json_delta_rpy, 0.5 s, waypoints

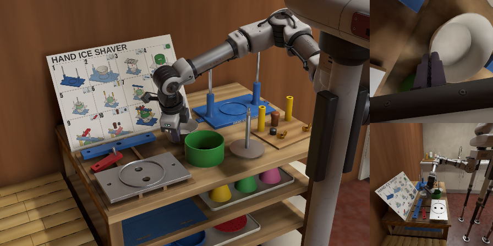R 689 216 41, 23 -19 -95, 73 -61 30, 3. Camera -430 697 740, 80 -36 -47, -43 -90 -2

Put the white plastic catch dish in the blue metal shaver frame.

{"arm": {"position": {"x": -10.0, "y": -56.2, "z": 83.0}, "rotation": {"roll": 0.1, "pitch": -0.1, "yaw": 7.0}, "grip": 0.00}}
